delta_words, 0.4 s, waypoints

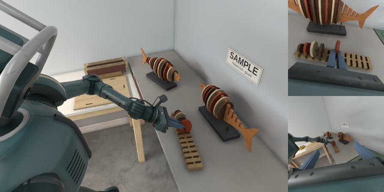R 133 365 19, 15 8 98, 99 2 -16, 110. L 107 600 576, 83 55 7, 8 0 -100, 6. Base. Camera 681, -5 60 80, 100 8 0

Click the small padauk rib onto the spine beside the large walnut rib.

R right 0 L right 20 up 112 away 3 ccw 3 close 6 B500500500
